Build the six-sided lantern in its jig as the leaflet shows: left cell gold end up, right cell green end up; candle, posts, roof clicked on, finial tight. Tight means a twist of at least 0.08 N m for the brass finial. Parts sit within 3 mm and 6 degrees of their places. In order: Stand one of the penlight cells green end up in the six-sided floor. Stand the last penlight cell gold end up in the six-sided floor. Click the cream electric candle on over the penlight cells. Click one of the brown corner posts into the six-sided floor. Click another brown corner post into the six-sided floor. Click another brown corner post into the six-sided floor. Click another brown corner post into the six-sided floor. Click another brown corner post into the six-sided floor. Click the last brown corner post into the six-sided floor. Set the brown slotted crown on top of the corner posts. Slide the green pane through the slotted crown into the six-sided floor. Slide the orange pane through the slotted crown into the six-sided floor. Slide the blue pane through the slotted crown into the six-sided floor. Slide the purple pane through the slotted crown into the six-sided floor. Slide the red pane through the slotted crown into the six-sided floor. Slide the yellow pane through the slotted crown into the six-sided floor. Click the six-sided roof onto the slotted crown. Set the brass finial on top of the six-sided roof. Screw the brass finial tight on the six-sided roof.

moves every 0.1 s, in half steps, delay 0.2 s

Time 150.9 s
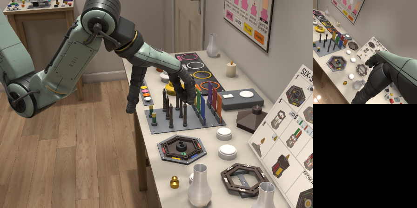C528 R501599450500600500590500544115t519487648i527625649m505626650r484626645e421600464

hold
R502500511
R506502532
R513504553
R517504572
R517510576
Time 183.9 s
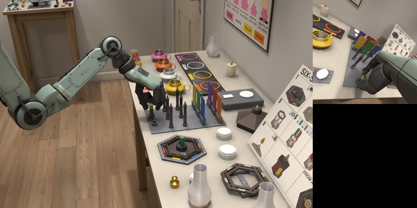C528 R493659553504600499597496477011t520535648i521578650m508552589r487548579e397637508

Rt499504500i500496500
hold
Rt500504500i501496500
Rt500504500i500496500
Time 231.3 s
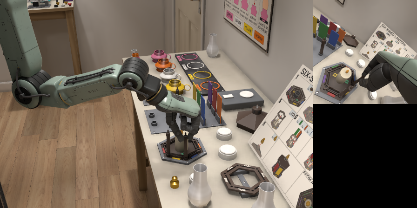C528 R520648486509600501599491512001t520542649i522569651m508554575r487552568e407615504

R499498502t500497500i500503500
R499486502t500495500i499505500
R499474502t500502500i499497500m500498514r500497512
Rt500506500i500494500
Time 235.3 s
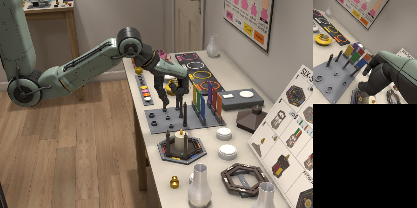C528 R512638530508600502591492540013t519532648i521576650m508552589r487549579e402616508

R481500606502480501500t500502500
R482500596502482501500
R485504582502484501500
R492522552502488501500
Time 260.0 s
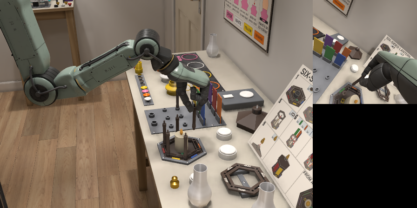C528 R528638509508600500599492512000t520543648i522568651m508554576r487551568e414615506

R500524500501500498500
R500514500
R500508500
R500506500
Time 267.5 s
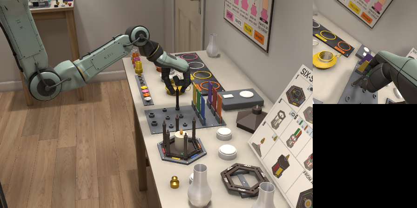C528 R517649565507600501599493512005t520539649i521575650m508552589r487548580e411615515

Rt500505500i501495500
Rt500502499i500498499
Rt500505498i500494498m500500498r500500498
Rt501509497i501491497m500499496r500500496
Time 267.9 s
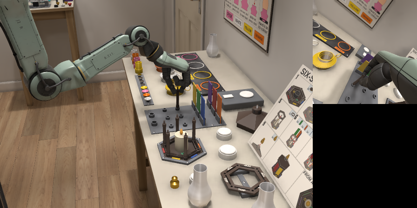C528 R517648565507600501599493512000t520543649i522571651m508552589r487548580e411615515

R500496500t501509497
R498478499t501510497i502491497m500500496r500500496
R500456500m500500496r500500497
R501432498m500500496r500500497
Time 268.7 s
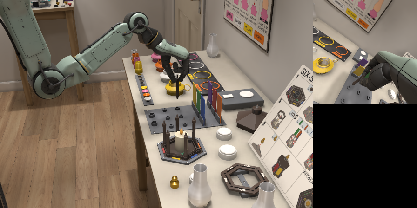C528 R517634564507600501599493512000t520544649i522569650m508552581r487549572e415614517

R521468408m500501498
R522488399
R520496399m500502498r500501499
R520500399
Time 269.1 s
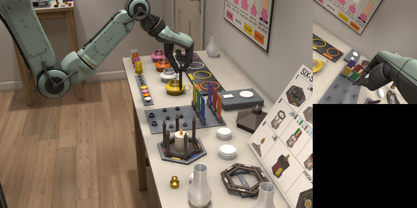C528 R520621549507600501599493512000t520544649i522569650m508552577r487550569e419613515

R520500397
R520500397
R520502399
R520506399
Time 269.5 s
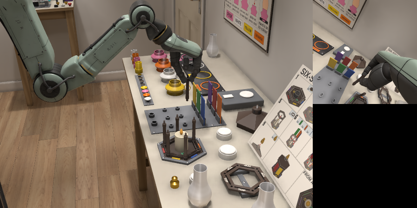C528 R525621526507600501599493512000t520544649i522569650m508554576r487551568e420613510

R520514403
R518540421
R513564441
R505566468
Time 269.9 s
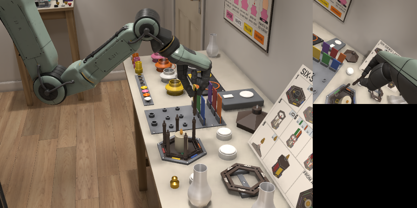C528 R529622504507600501599493512000t520544649i522569650m508554576r487551568e423613504

R502552490
R499528502
hold
R499500502
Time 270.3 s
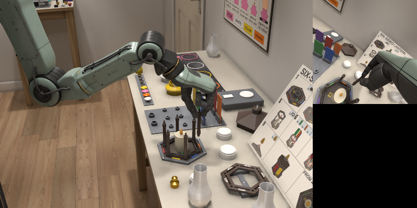C528 R531635495507600501599493512000t520544649i522569650m508554576r487551568e420613503

R500500500
hold
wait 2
R498516499499500497500
R497534497499500496500
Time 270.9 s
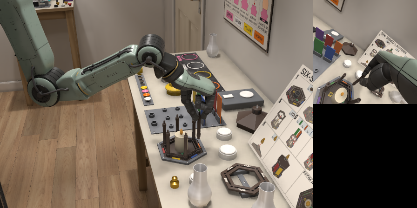C528 R531636496507600501599493512000t520544649i522569650m508554576r487551568e419613503

R497540497
R498534499501500498500
R500522500
R500512500
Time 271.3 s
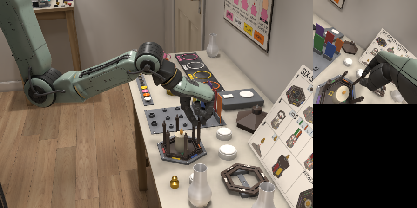C528 R531642495509600501599491512000t520544649i522569650m508554576r487551568e416614504

R500508500
R500508500
R498508499
R498506499
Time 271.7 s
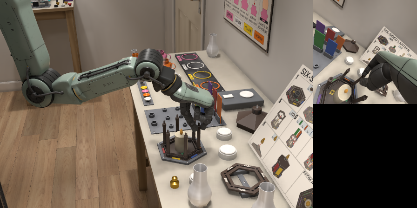C528 R531646495509600501599491512000t520544649i522569650m508554576r487551568e415614504

hold
R500506500
hold
hold
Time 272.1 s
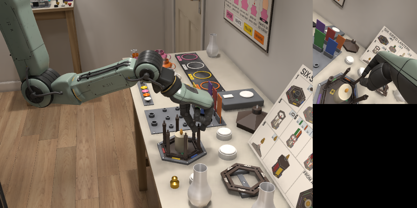C528 R531647495510600501599490512000t520544649i522569650m508554576r487551568e415614504

R502496501t502512496i502489496
R508488503t502516495i502485495
R518486504
R521490506i503485494
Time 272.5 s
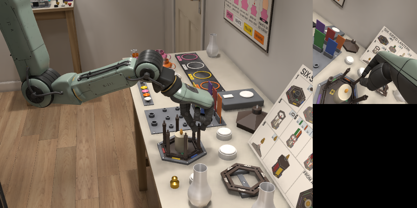C528 R531646495509600501599491512000t520544648i522569650m508554576r487551568e415614504

R515496505i503484494
hold
Rt503516494
hold
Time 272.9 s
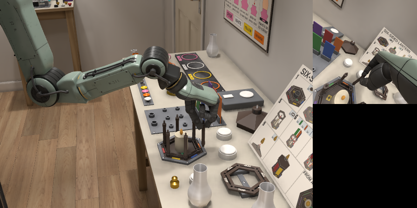C528 R534644496509600501599491512000t520545649i522569650m508554575r487551568e419614504

hold
hold
hold
R485502495
R471504492
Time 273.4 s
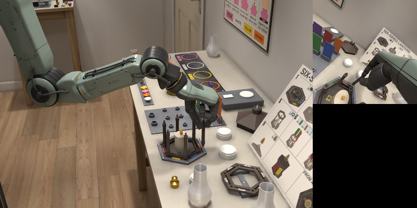C528 R534644496509600501599491512000t520545648i522569650m508554575r487551568e419614504

R477504494
R492506499
R500508500
R502510501
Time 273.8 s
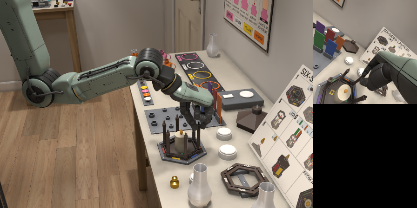C528 R530645495509600501599491512000t520545648i522569650m508554575r487551568e415614504

R500508500
R498506499
R498504499
hold
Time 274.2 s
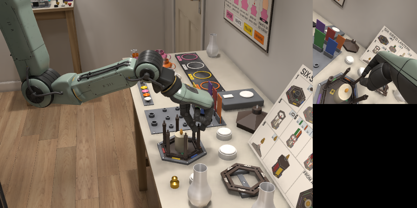C528 R531647495509600501599491512000t520545648i522569650m508554575r487551568e414614504

hold
R500504500t502514495i502486495
R500506500t501510497i501490497
Rt500504499i500497499
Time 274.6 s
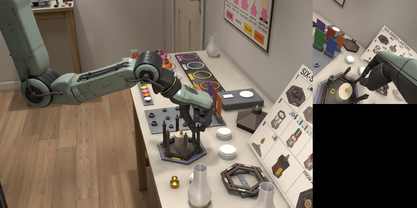C528 R530647495509600501599491512000t520545648i522569650m508554575r487551568e414614504

R500502500t501500500i501500500
Rt500499500i500501500
hold
Rt500499500i500501500
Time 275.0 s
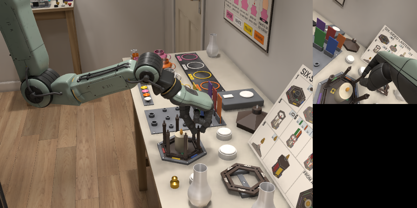C528 R530648495509600501599491512000t520544649i522570650m508554575r487551568e414614504

R499498502t500498500i500503500
R501486504t500496499i500504499
R502476505t499502500i499498500m499498514r500497512
R503482503t499505500
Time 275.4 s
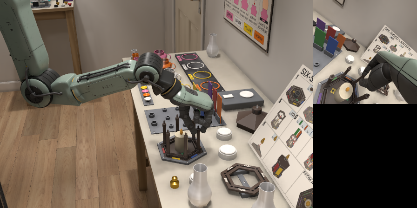C528 R530648495509600501599491512002t520542649i522572650m508554575r487551568e414615504

Rt500504500
R500500500t500505500i501495500
Rt500504500i501495500
Ri501494500
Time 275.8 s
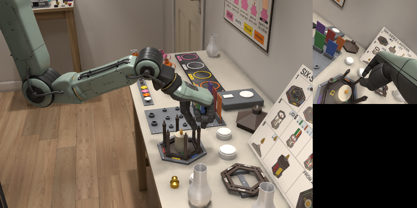C528 R531645496509600501599491512000t519544649i521570650m508552589r487548579e415614504

R500502500t500500499i500498499
R500506500t501504498i501494498m500500499r500500499
R500512500t501510496i501491496m501500496r500500496
R500516500t502512496i502489496
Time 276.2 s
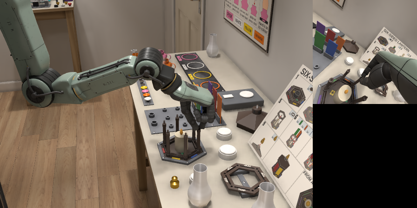C528 R531645496509600501599491512000t519546649i522567651m508552589r487548580e415614504

R498520499t501511497m500500496r500500496
R497526501t501510497m500500496r500500497
R497530501m500500496r500500497
R497530501m500500496r500501497
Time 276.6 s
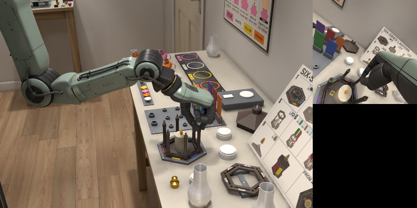C528 R531646496510599501599490512000t520548648i522566650m508552585r487548575e415614504

Rm500500496r500501497
hold
Rm500500497r500501497
hold
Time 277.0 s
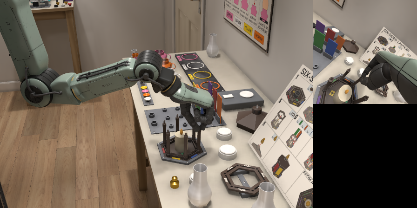C528 R531646496511599501599489512000t519548647i522566650m508553580r487549571e415614504

Rm500501498r500501498
R497526501t501506498i501491497
R497514501t500502499i500497499m500500501r500500501
R497502501t500499500i500501500
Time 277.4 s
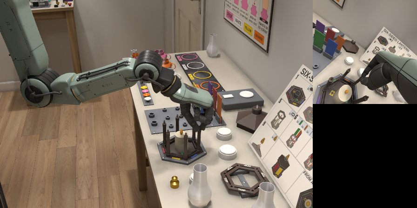C528 R531646496511599501599489512000t519548647i522566650m508553577r487550568e415614504

R500500500
R500500500i500501500
Rt500499500i500501500
R499498502t500497500i500503500
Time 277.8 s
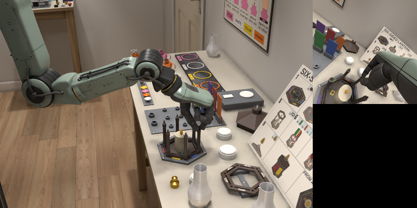C528 R531646496509600501599491512000t519547648i522568650m508553578r487550569e415615504

R500482500t500493500i499506499m500500502r500499503
R503468499t501497501i500503500m500498504r500499505
R512468491t501495501i499504500m500498505r500499506
R522480480t500496501i499503501m500498505r500499506
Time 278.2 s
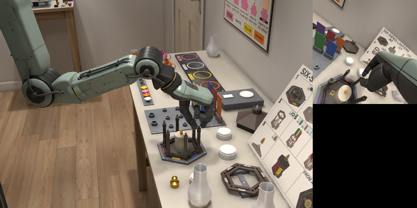C528 R531643496509600501599491512001t519542648i522572650m508553579r487550571e415614504

R541498464499500502500t500496500i499503500m500500503
R558514451t500498500i500501500m500500503r500500503
R570520442501500503500t501497500i500502500m500500503r500500502
R573522439501500503500i500501500m500500503
